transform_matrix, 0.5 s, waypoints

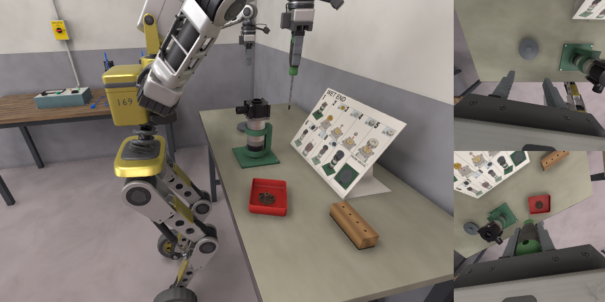R 422 -200 449, -1 0 -100, -24 -97 0, 32. L 429 333 358, 0 0 -100, -19 -98 0, 58. Base. Camera 118 -868 565, 14 86 -49, 98 -17 -2
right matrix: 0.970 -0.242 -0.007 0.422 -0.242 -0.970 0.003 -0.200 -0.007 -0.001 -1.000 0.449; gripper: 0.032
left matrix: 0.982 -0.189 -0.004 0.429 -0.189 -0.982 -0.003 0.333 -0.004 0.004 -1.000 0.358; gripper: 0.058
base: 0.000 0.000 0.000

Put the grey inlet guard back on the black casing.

right matrix: 0.931 -0.365 -0.004 0.422 -0.365 -0.931 -0.005 -0.218 -0.002 0.006 -1.000 0.449; gripper: 0.023
left matrix: 0.988 -0.151 0.001 0.435 -0.151 -0.988 -0.003 0.336 0.002 0.003 -1.000 0.168
